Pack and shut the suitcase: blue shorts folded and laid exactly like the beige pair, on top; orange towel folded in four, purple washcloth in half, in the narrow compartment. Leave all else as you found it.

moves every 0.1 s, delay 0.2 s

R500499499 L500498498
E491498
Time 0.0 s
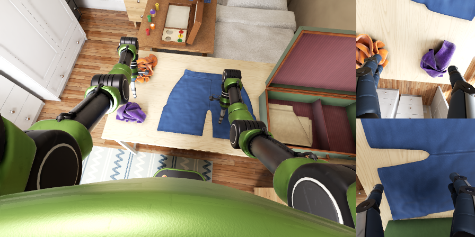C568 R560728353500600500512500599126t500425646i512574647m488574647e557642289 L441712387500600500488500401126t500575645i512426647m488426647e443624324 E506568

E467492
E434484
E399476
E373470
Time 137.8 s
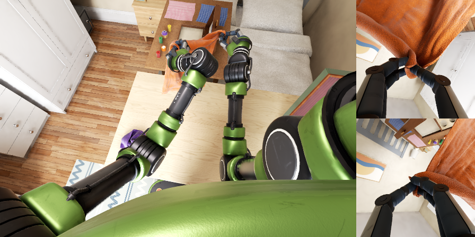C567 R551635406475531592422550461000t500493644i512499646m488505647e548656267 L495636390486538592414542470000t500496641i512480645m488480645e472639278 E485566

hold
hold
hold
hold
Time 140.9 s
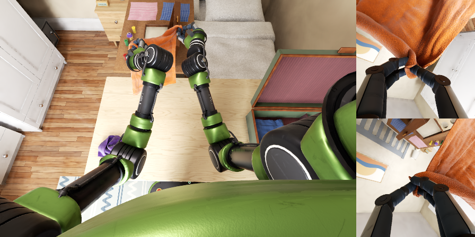C566 R503635416461532586430550450000t500493644i512499646m488505647e540654281 L451636390471537588421542456000t500496641i512480645m488480645e455645275 E485566

R477499499 L480499496500498500500 B497495492
R485498499 L486499497 B498497495
R488498499501499500500 L489499497501499500500
R488500499500498500500 L489500497501498500500 B500498498
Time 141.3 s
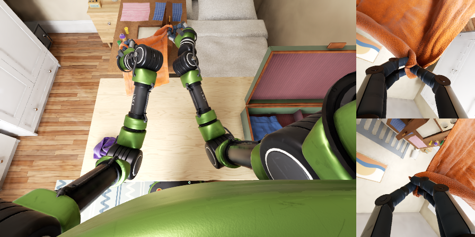C566 R494635416458532585431550447000t500493644i512499646m488505647e537653284 L443636389468538587422542453000t500496641i512480645m488480645e453646274 E485566

R485500497 L486500495 B500496495
R480499496500498500500 L482499493500498500500 B500493492
R475499496500497500500 L478499491500497500500 B499491489
R469498494501496500500 L472498488500496500500 B499489486
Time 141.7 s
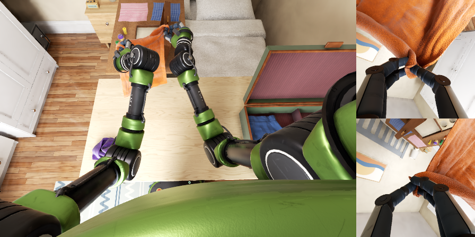C567 R490635416457532584432550446000t500493644i512499646m488505647e537653285 L439636389467537587423542453000t500496641i512480645m488480645e452646273 E485566

R463499493500496500500 L466499486500496500500 B499488483
R456499491500496500500 L461499484500496500500 B499486481
R451499491500495500500 L457499483500495500500 B499485480
R448499490500495500500 L454499482500495500500 B498484479
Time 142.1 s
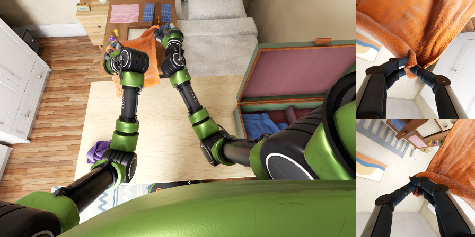C567 R478635415454532583434550444000t500493644i512499646m488505647e532652286 L429636385464537585425542449000t500496641i512480645m488480645e448648271 E485566

R449499489500494501500 L454499480500494500500 B499484478
R449499488500495501500 L454499479500494500500 B499483478
R451499487500495500500 L456499478500494500500 B499484479
R453499487500495500500 L459499480500495500500 B498485481
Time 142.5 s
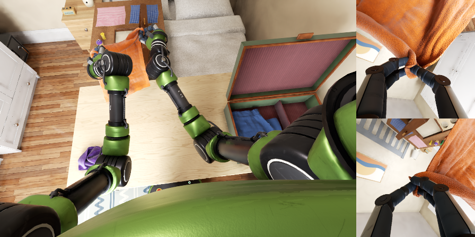C567 R461635412449532580438550440000t500493644i512499646m488505647e527650289 L413636380459538583428542445000t500496641i512480645m488480645e443650267 E485566

R456499487500495500500 L462499480501495500500 B499487482
R460498487500496500500 L465499481501496501500 B499488484
R466499489500497500500 L470500484500496501500 B499490487
R473499491501497500500 L477499487500497500500 B499492490
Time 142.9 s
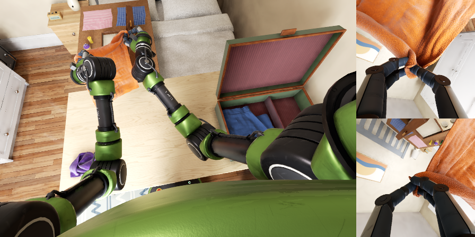C567 R445635408444531577441550437000t500493644i512499646m488505647e520647290 L399636373454537581431542441000t500496641i512480645m488480645e439651264 E485566

R482499493 L484499490 B500494493
R489499495 L490499493 B500497496
R495499498500499500500
R498499498
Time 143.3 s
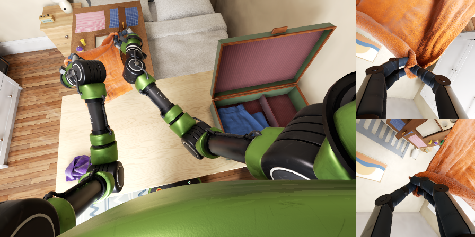C566 R436635406442531575443550435000t500493644i512499646m488505647e517646291 L391636369452537579433542439000t500496641i512480645m488480645e438652262 E485566

hold
hold
hold
hold
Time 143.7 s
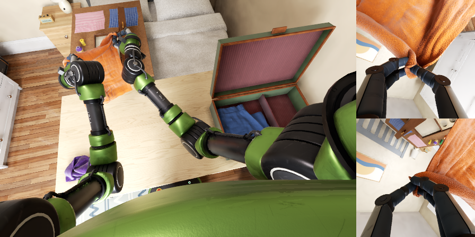C566 R435635406442531575443550435000t500493644i512499646m488505647e517645292 L391636369452537579433542439000t500496641i512480645m488480645e438652262 E485566

hold
E514497
E540493
E569488
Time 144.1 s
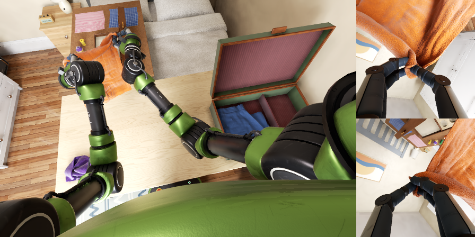C566 R435635406442531575443550435000t500493644i512499646m488505647e517645292 L391636369452537579433542439000t500496641i512480645m488480645e438652261 E485566

E585485
E579486
E554491
hold
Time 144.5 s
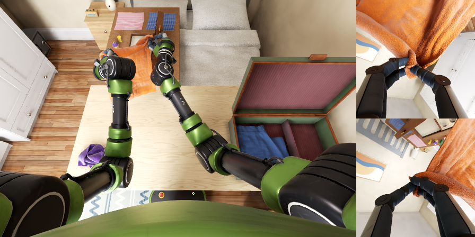C564 R482636415463531587428550452000t500493644i512499646m488505647e531646284 L429637391474537589419542459000t500496641i512480645m488480645e447653275 E500563

hold
hold
hold
hold
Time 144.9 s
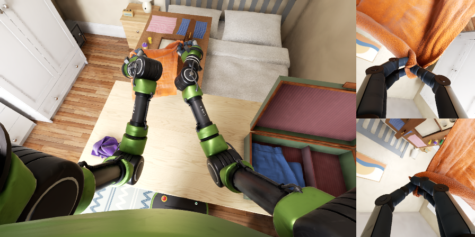C563 R507636415476531592422550462000t500493644i512499646m488505647e538646278 L451637399486537592414542470000t500496641i512480645m488480645e453653281 E508562

hold
R501503498499500500500 L500503498499500500500
R501507498497501501500 L500507498498501499500
R501514498495501502500 L500514497496502499500
R501518497493501503500 L501519496495503499500
R502525496491502503500 L502525494493504499500
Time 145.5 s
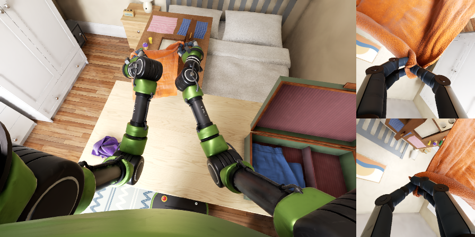C563 R507638415476533591422549462000t500493644i512499646m488505647e538646278 L451639399487539591414542470000t500496641i512480645m488480645e453653281 E508562

R504529494489502504500 L502529493492504498500
R504532492488503504500 L502531491491505498500
R505531490488503504500 L503531489490505498500
R506530488488502504500 L504530486490505498500
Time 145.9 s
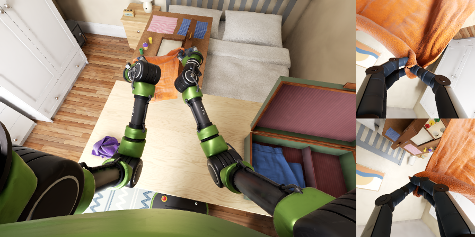C563 R508647414476542588419542459000t500493644i512499646m488505647e538646278 L452648397492546588414541471000t500496641i512480645m488480645e452654279 E508562

R507529485489501503500 L505529483491505498500
R508528481490501503500 L506528479492504498500
R509525477491501503500 L507525477493504498500
R509522474491501502500 L508523474493503498500i500520493
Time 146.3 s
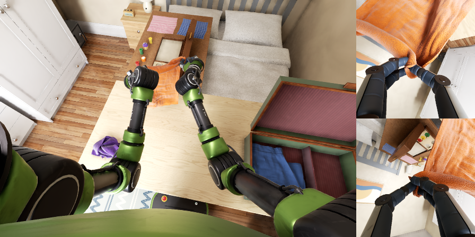C563 R510657410476552582416532455000t500493644i512499646m488505647e539647277 L453659393498556583413540471000t500496641i512480645m488480645e451655275 E508562

R510521473492501502500 L509521473493504498500
R509520472492501502500 L509520472493503499500
R510520471492501502500 L509519472493503499500m500518493
R509518471492501502500 L509519472493503499500
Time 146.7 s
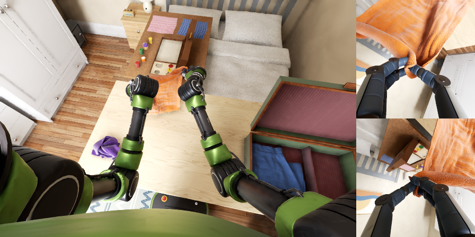C563 R512666402476559577415525454000t500493644i512499646m488505647e541650272 L456667385503562578412539472000t500496641i512480645m488480645e449656269 E508562

R510518471492501502500 L509519472493504498500
R509519471492501502500 L509519472494504498500
R509520472492501502500 L509520471493503498500
R509521472492501502500 L509521472494503499500
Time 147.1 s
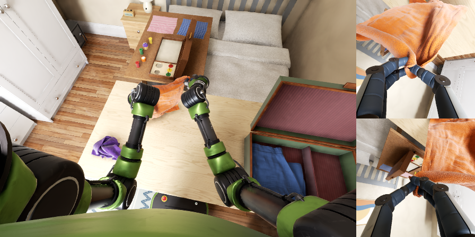C563 R515672393475565571414519453000t500493644i512498646m488505647e543653265 L459674376506568573412538472000t500496641i512480645m488480645e448657263 E508562

R509522473492501502500 L509521473494503499500
R509522474493500501500 L509522473494503499500
R509522474494500501500 L508522474494502499500
R509522474494500501500 L508523473494502500500
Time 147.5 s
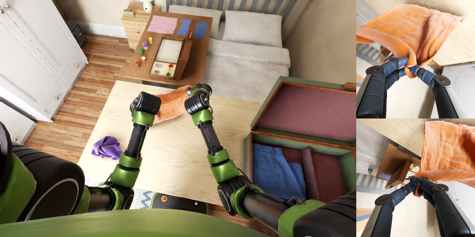C563 R518680383474571565413512452000t500493644i512498646m488505647e546655259 L462681367510573567411537473000t500496641i512480645m488480645e446658256 E508562

R509522473494500501500 L508523474494502500500
R509523473494500501500 L508523473494502500500
R508522474494500501500 L509522474494502499500
R509522474494500500500 L509523474494502499500
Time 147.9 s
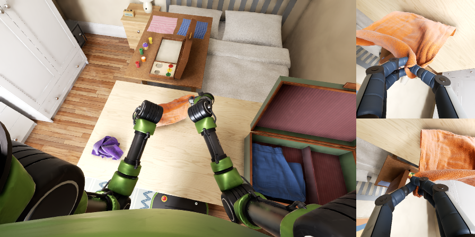C562 R521688375473575560413508451000t500493644i512498646m488505647e549656252 L464689358512578562411536472000t500496641i512480645m488480645e443658250 E508562

R508522474494500500500 L508522474494502499500
R509523474494500500500 L508523473494502499500
R509523474494500501500 L508523474494502499500
R509523474494500501500 L508523474495502499500
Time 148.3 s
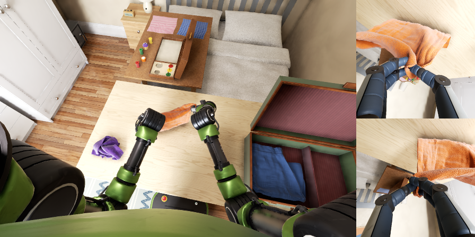C562 R524696366473579555413504451000t500493644i512496645m488505647e551657246 L467697349514582556411534472000t500496641i512480645m488480645e441657245 E508562

R508523474494500501500 L508522474495502500500
R508522474494500500500 L508522473495502500500
R508523474495500499500 L509523473495501500500
R508523474496499499500 L509523474495500500500
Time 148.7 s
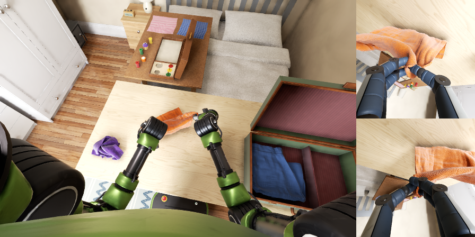C562 R526704358472583549413500451000t500493644i512496645m488505647e553658240 L470705341515585551410533471000t500496641i512480645m488480645e438657241 E508562

R508523473496499499500 L508523474495500501500
R509523474496499499500 L508523474495500501500
R509523474496499499500 L508523474495500501500
R509523474496499499500 L509523474495500500500
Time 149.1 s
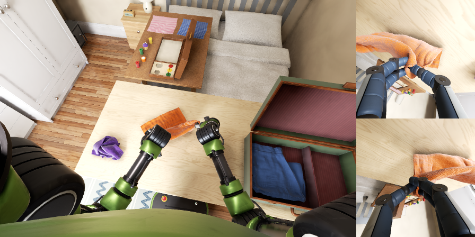C562 R529712349472585544413498450000t500493644i512496645m488505647e555658234 L472713332515588546410531470000t500496641i512480645m488480645e435656238 E508562

R508523474496499499500 L508523474495500500500
R508523473496500499500 L508522473495501500500
R508523473496500499500 L508522473495501501500
R508522474496500499500 L509522473495501501500
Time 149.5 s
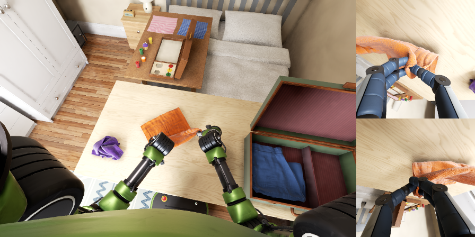C562 R531719342473587541414497449000t500493644i512496645m488505647e557657228 L475720325514590541410529468000t500496641i512480645m488480645e433655237 E508562

R509522474496499499500 L508522474495500501500
R509522474497499499500 L508522473495499501500
R509523473498499499500 L508522473495499501500
R508522473498499499500 L509522473496499501500
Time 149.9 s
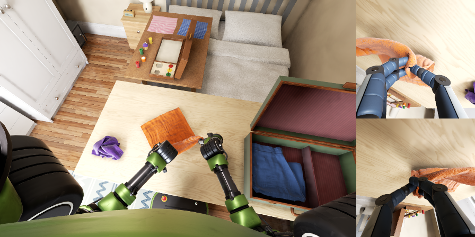C562 R535728332474590536414495449000t500493644i512496645m488505647e558657224 L478729315513593535409526467000t500496641i512480645m488480645e430655238 E508562

R508522472498499498500 L509522473496499501500
R508521472 L509521473496499502500
R508521472499498498500 L509521473496499502500
R508519476499498498500 L508519475497499502500
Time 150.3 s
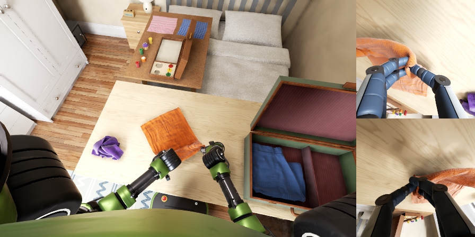C562 R537735323475591533414495448000t500493644i512496645m488505647e560656218 L481737306511594531409523465000t500496641i512480645m488480645e428655240 E508562

R507517479 L507516479498499501500
R505513484 L506512483498499501500
R504509488 L504509488
R502505492 L502505492
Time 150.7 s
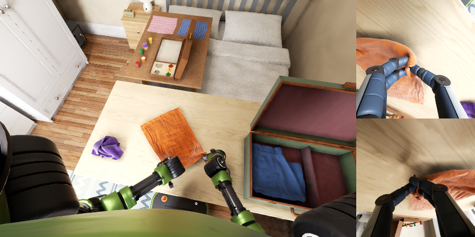C562 R540742315476592532415496447000t500493644i512496645m488505647e561654213 L483743298509595529409519463000t500496641i512480645m488480645e428655243 E508562

L500502496499500500500
hold
hold
L500500500
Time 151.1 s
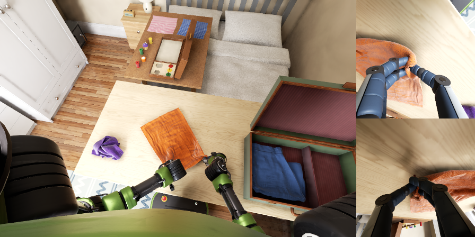C562 R541744312476592532415496447000t500493644i512496645m488505647e562654212 L484745295508596527409518462000t500496641i512480645m488480645e428656244 E508562

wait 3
R501500500 L501500500
L502500500
hold
hold
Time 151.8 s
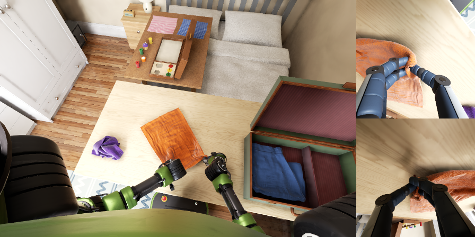C562 R541744313476592532415496447000t500493644i512496645m488505647e562654212 L484745295508596527409518462000t500496641i512480645m488480645e428656244 E508562

hold
R500500497499500499500 L499500497
R499500493 L499501494500501500500
R499501488499501499500 L498501490499502500500
R499502483499501499500 L497502487499503500500
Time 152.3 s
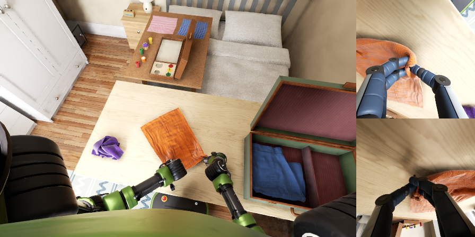C562 R541744312476592531415496447000t500493644i512496645m488505647e562654212 L484745295508596527409518462000t500496641i512480645m488480645e428656244 E508562

R499503478498502499500 L497502483499503500500
R498503473497502498500 L497503480499504500500
R498503471497502498500 L497503478498504501500
R498504471497502498500 L496503478498504501500
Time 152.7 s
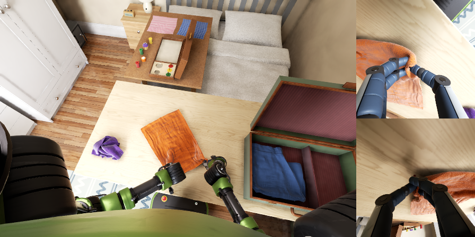C562 R541745307478593530414496448000t500493644i512496645m488505647e564653209 L484746291509596526408518465000t500496641i512480645m488481645e426655244 E508562

R498504471497502498500 L496503478498504501500
R498504471497502498500 L496503478498504500500
R498504470497502498500 L497503478498505500500
R497504471497502498500 L496504478498505500500
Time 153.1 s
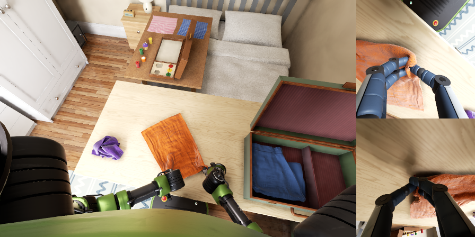C562 R540746297481594527413497451000t500494644i512496645m488505647e570651207 L482747283509597524406516469000t500496641i512480645m488481645e422655245 E508562

R497504471497502499500 L497504478498505500500
R497504471497502499500 L496504478498504501500
R498504471497502499500 L497503478498504501500
R498504471497502498500 L496503478498504501500
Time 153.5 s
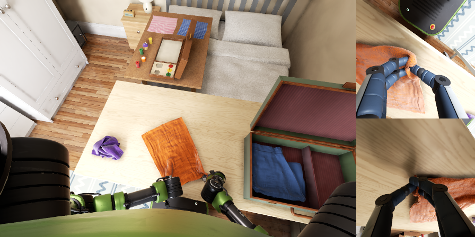C562 R539747287484596525412497453000t500494644i512496645m488505647e577649207 L481748276510597521405516474000t500496641i512480645m488481645e418654246 E508562

R498504471497502498500 L496503478497505500500
R497504471497502498500 L496504478497505500500
R498504471497502498500 L497504478498505500500
R498504472497502498500t500525484 L497503478498504501500
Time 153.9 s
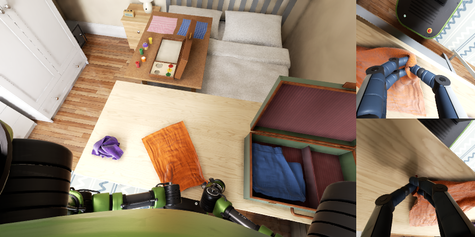C562 R538749277486597522411497455000t500494644i512496645m488505647e585648211 L480749269510598519403514479000t500496641i512480645m488481645e416653250 E508562

R498503474497502498500 L498503480498504501500
R498503478 L498502483
R499502482498501499500 L498502487499503500500
R499502487 L499501490499502500500
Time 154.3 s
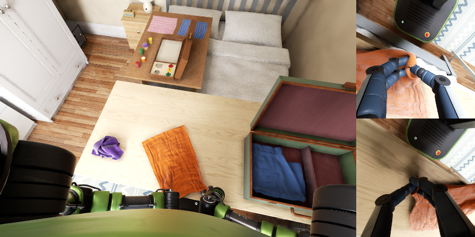C562 R537750268489597520410498457000t500494644i512496645m488505647e592648219 L479751261510598516402513483000t500496641i512480645m488481645e414653254 E508562

R499501492 L499501494
hold
hold
hold
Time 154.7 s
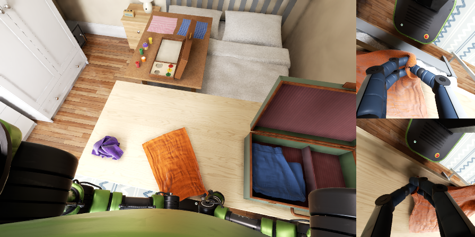C562 R537751264489598519409498458000t500494644i512496645m488505647e595647225 L478751258511598515402513485000t500496641i512480645m488481645e414653256 E508562

Rt500524485i500483489m500477487
Rt500513492i500496496m500489493 Lt500494495i500512496m500510497
Rt500489500i500515501m500513499 Lt500520503i500497500m500495500
Rt500472502i500536502m500524500 Lt500535505i500486501m500485502
Rt500470503i500532502m500531500 Lt500534504i500483501m500482502
Rt500477501i500525501 Lt500528501
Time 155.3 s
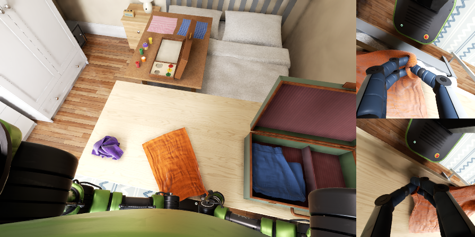C562 R537751264489598518409498458000t500493643i512500645m488506646e595647225 L478751258511598515402513485002t500499641i512480645m488481645e414653256 E508562

Rt500490500i500513500m500512500 Lt500513500i500494500m500494500
Rt500497500 Lm500499500
hold
hold
